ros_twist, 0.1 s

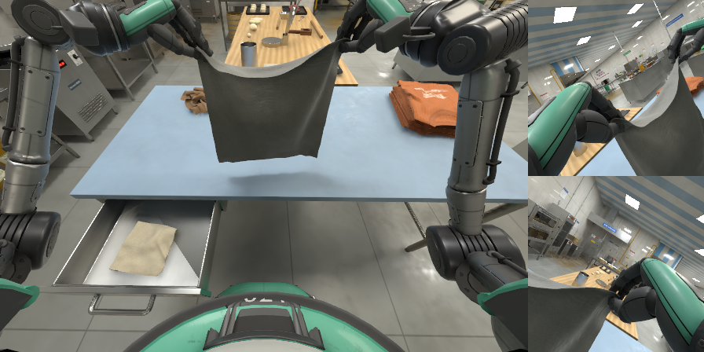R 543 -163 1211, 67 26 -70, 69 14 71, 0, tips 16 44 122, 21 57 125, 4 55 124, -13 53 122, -28 55 109. L 544 125 1197, 34 -60 -72, -56 49 -67, 0, tips 14 -41 125, 20 -52 126, 3 -49 127, -13 -47 122, -27 -49 109. Base. Head 0 48. Camera 113 0 1334, 61 0 -80, 0 -100 0

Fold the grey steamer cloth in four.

right_twist: {linear: {x: 0.000, y: -0.008, z: -0.022}, angular: {x: 0.11, y: -0.01, z: -0.01}}
right_gripper: {position: 0.000}
right_thumb: {thumb_x: 0.000, thumb_y: 0.000, thumb_z: 0.000}
right_index: {index_x: 0.000, index_y: 0.000, index_z: 0.000}
right_middle: {middle_x: 0.000, middle_y: 0.000, middle_z: 0.000}
right_ring: {ring_x: 0.000, ring_y: 0.000, ring_z: 0.000}
right_little: {little_x: 0.000, little_y: 0.000, little_z: 0.000}
left_twist: {linear: {x: 0.000, y: 0.000, z: 0.015}, angular: {x: -0.03, y: -0.01, z: -0.19}}
left_gripper: {position: 0.000}
left_thumb: {thumb_x: 0.000, thumb_y: 0.000, thumb_z: 0.000}
left_index: {index_x: 0.000, index_y: 0.000, index_z: 0.000}
left_middle: {middle_x: 0.000, middle_y: 0.000, middle_z: 0.000}
left_ring: {ring_x: 0.000, ring_y: 0.000, ring_z: 0.000}
left_little: {little_x: 0.000, little_y: 0.000, little_z: 0.000}
cmd_vel: {linear: {x: 0.000, y: 0.000}, angular: {z: 0.00}}
head: {pan: 0.00, tilt: 0.00}
